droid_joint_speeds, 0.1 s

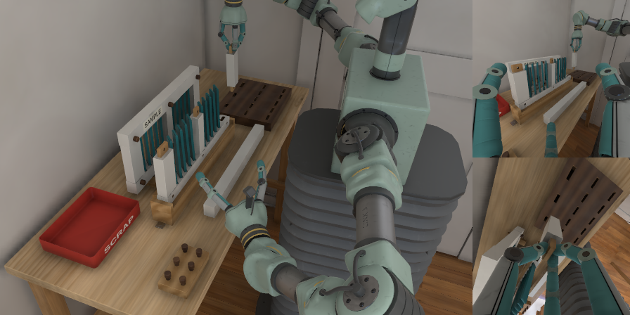R joints 105 58 -86 83 -136 137 -21, 504 -427 237, 0 0 -100, -100 10 0, 4, tips 0 -12 147, 7 6 144, -5 6 144. L joints 58 99 -101 138 -126 -41 -36, 321 235 196, 56 -83 6, -74 -46 50, 142, tips 0 82 147, 71 -41 147, -71 -41 147. Torso joints 342. Base. Camera 124 945 847, 20 -76 -61, -96 -27 2

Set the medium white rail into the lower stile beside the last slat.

[-0.13, -0.25, 0.22, 0.43, 0.09, 0.04, 0.69, 0.94, 0.000, 0.000, 0.000, 0.000, 0.000, 0.000, 0.000, 0.000, 0.000, 0.00, 0.00, 0.00, 0.00, 0.00, 0.00, 0.00, 0.00, 0.000, 0.000, 0.000, 0.000, 0.000, 0.000, 0.000, 0.000, 0.000, 0.000, 0.000, 0.000, 0.00]
